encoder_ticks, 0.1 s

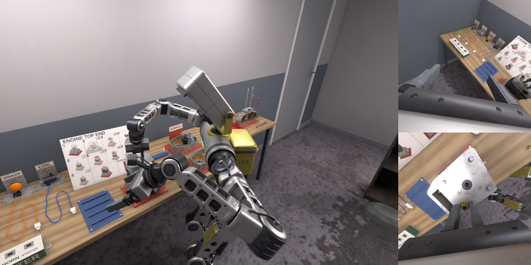R joints 100 27 -92 99 -80 92 152, 428 -71 237, 0 0 -100, -98 -18 0, 23. L joints 68 101 -33 128 -84 63 24, 404 347 421, 80 -17 -58, -21 -98 1, 110. Torso joints 391. Base. Camera 228 846 893, -10 -88 -47, -99 9 4
3189,2354,1006,3171,1135,3090,3772,23,2819,3197,1668,3506,1088,2761,2319,110,391,0,0,2048

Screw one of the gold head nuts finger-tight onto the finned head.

3174,2353,1026,3169,1123,3105,3439,23,2819,3197,1668,3506,1088,2761,2318,110,391,0,0,2048
